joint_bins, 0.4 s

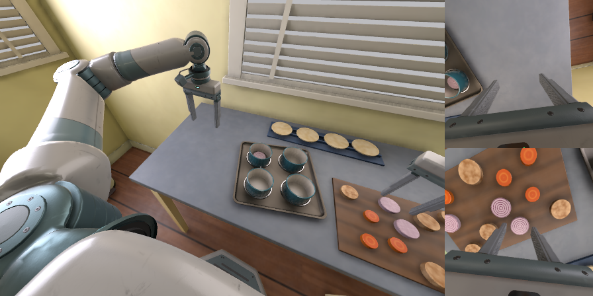R joints 117 59 -123 112 -81 76 -104, 546 -369 52, 0 0 -100, 47 88 0, 62. L joints 94 57 -80 112 97 -101 56, 544 328 127, 0 0 -100, 0 100 0, 103. Torso joints 638. Base. Camera 126 36 502, 61 31 -73, 45 -89 0

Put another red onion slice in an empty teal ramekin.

128 128 128 128 128 128 129 123 128 128 128 128 128 128 128 204 128 128 128 128
